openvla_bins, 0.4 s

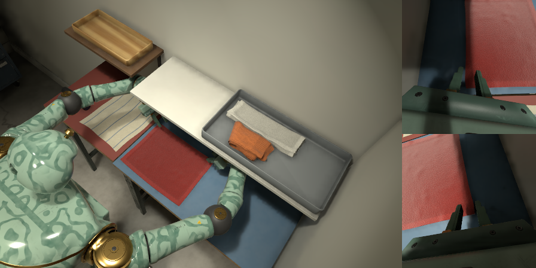R 49 101 1282, -51 11 85, 61 -65 45, 30. L -180 -55 1366, 43 77 47, -76 59 -28, 28. Base. Camera 1960, 5 -54 -84

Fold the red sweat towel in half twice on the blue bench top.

127 129 124 127 129 127 69 128 130 124 109 102 104 71 128 128 128
